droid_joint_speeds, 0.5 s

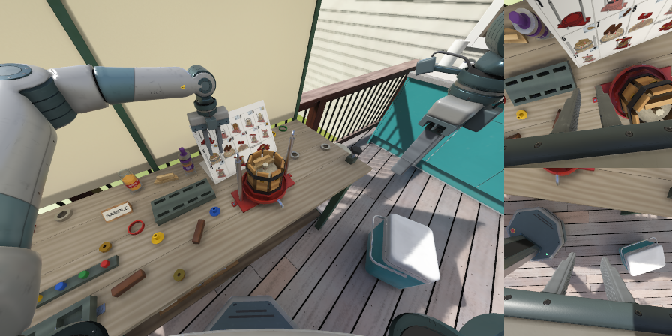R joints 121 72 -94 126 114 -105 -153, 416 -382 375, 0 1 -100, 50 -87 0, 49. L joints 102 28 -102 91 -80 82 85, 650 131 230, 0 -1 -100, 40 -92 1, 29. Torso joints 738. Base. Head -1 46. Camera 136 -3 664, 69 -1 -72, -2 -100 0

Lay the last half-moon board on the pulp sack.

[0.00, 0.00, 0.00, 0.00, 0.00, 0.00, 0.00, 0.62, 0.02, 0.36, -0.13, -0.18, -0.01, -0.02, 0.87, 0.74, 0.002, 0.000, 0.000, 0.000, 0.00, 0.00]
